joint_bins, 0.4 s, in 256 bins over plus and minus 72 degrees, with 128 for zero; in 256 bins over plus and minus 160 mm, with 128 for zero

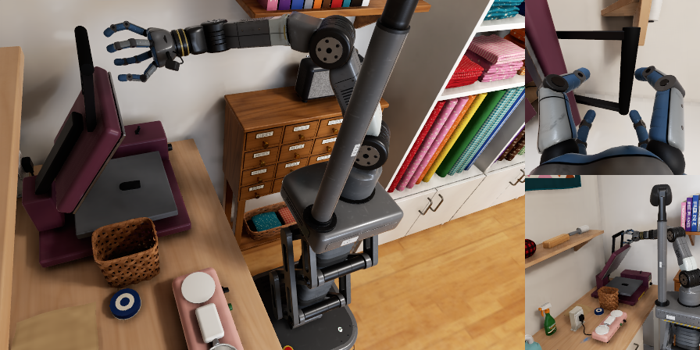R joints -49 27 81 100 40 -65, 299 549 520, 2 99 -13, 71 8 70, 83, tips 0 -48 123, 48 0 123, 0 48 123, -48 0 123. Torso joints 342. Camera -476 576 925, 61 -35 -71, -39 -91 12

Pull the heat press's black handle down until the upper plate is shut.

124 138 109 123 124 138 168 128 128 128 128 128 128 128 128 128 128 128 128 128
